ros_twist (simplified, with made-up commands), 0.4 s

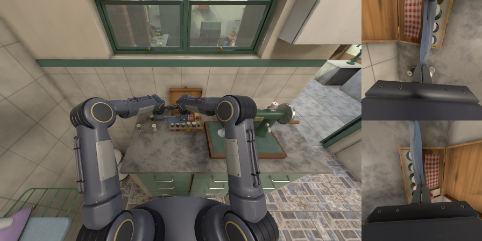R 657 -43 140, 43 -1 -90, 90 -1 43, 2. L 659 104 141, 43 -1 -90, -90 1 -43, 2. Base. Camera 54 -2 740, 69 -3 -73, -4 -100 0

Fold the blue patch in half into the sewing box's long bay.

right_twist: {linear: {x: 0.186, y: -0.135, z: -0.008}, angular: {x: -0.01, y: -0.50, z: -0.05}}
right_gripper: {position: 0.003}
left_twist: {linear: {x: 0.192, y: -0.135, z: -0.007}, angular: {x: -0.01, y: -0.50, z: -0.05}}
left_gripper: {position: 0.003}
cmd_vel: {linear: {x: 0.000, y: 0.000}, angular: {z: 0.000}}
